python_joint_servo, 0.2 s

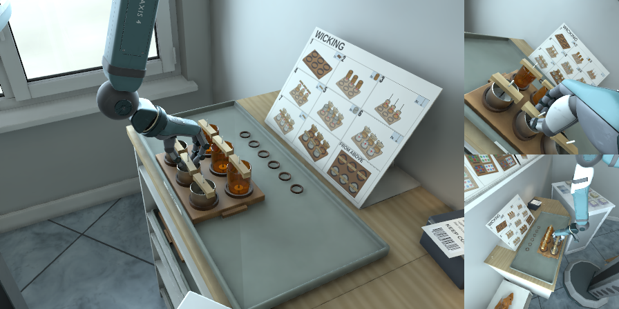R joints -21 80 119 -61 -1, 423 154 77, 9 3 -100, 93 37 10, 16, tips 16 31 124, 21 62 125, 5 62 124. Torso joints 936. Camera 426 -598 627, 11 81 -58, 99 -13 0
arm.servo_j([-0.365, 1.395, 2.076, -1.071, -0.015])
arm.gripper.move(0.016)
arm.move_thumb(0.016, 0.031, 0.124)
arm.move_index(0.021, 0.062, 0.125)
arm.move_middle(0.005, 0.062, 0.124)
torso.move(0.936)

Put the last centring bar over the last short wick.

arm.gripper.move(0.018)
arm.move_thumb(0.016, 0.030, 0.124)
arm.move_index(0.021, 0.063, 0.125)
arm.move_middle(0.005, 0.063, 0.124)
